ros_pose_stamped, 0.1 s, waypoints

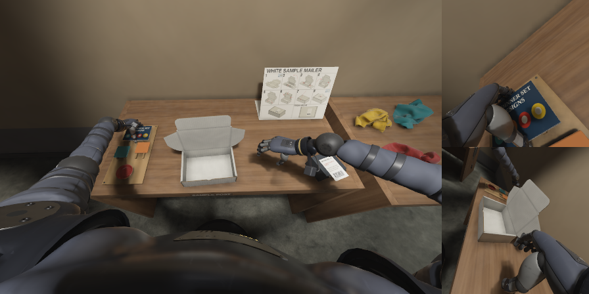R 441 -150 172, 5 13 -99, 36 92 14, 72, tips 15 3 124, 21 90 126, 4 90 126, -12 92 121, -27 93 108. L 592 576 23, 0 0 -100, -99 -17 0, 96, tips 16 15 122, 21 -108 124, 4 -105 125, -13 -104 121, -28 -101 104. Base. Head 8 57. Camera 119 10 720, 53 8 -84, 14 -99 0
right_pose: {position: {x: 0.4406, y: -0.1499, z: 0.1720}, orientation: {x: 0.185, y: 0.980, z: 0.069, w: 0.010}}
right_gripper: {position: 0.0720}
right_thumb: {thumb_x: 0.0150, thumb_y: 0.0032, thumb_z: 0.1242}
right_index: {index_x: 0.0214, index_y: 0.0902, index_z: 0.1256}
right_middle: {middle_x: 0.0038, middle_y: 0.0903, middle_z: 0.1257}
right_ring: {ring_x: -0.0121, ring_y: 0.0916, ring_z: 0.1212}
right_little: {little_x: -0.0273, little_y: 0.0928, little_z: 0.1079}
left_pose: {position: {x: 0.5918, y: 0.5756, z: 0.0232}, orientation: {x: -0.765, y: 0.645, z: -0.001, w: 0.000}}
left_gripper: {position: 0.0960}
left_thumb: {thumb_x: 0.0155, thumb_y: 0.0149, thumb_z: 0.1221}
left_index: {index_x: 0.0210, index_y: -0.1075, index_z: 0.1235}
left_middle: {middle_x: 0.0036, middle_y: -0.1050, middle_z: 0.1255}
left_ring: {ring_x: -0.0125, ring_y: -0.1040, ring_z: 0.1213}
left_little: {little_x: -0.0279, little_y: -0.1005, little_z: 0.1043}
base: {forward: 0.0000, left: 0.0000, turn_left: 0.000}
head: {pan: 0.141, tilt: 1.001}

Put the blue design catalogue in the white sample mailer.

right_pose: {position: {x: 0.4406, y: -0.1497, z: 0.1725}, orientation: {x: 0.185, y: 0.980, z: 0.069, w: 0.010}}
right_gripper: {position: 0.0716}
right_thumb: {thumb_x: 0.0152, thumb_y: 0.0033, thumb_z: 0.1242}
right_index: {index_x: 0.0214, index_y: 0.0901, index_z: 0.1256}
right_middle: {middle_x: 0.0039, middle_y: 0.0896, middle_z: 0.1253}
right_ring: {ring_x: -0.0121, ring_y: 0.0917, ring_z: 0.1212}
right_little: {little_x: -0.0278, little_y: 0.0922, little_z: 0.1079}
left_pose: {position: {x: 0.5912, y: 0.5754, z: 0.0213}, orientation: {x: -0.761, y: 0.648, z: 0.000, w: 0.001}}
left_gripper: {position: 0.0885}
left_thumb: {thumb_x: 0.0155, thumb_y: -0.0072, thumb_z: 0.1266}
left_index: {index_x: 0.0210, index_y: -0.0968, index_z: 0.1261}
left_middle: {middle_x: 0.0036, middle_y: -0.0983, middle_z: 0.1259}
left_ring: {ring_x: -0.0125, ring_y: -0.1017, ring_z: 0.1215}
left_little: {little_x: -0.0280, little_y: -0.0997, little_z: 0.1046}
base: {forward: 0.0001, left: 0.0000, turn_left: -0.001}
head: {pan: 0.152, tilt: 0.995}
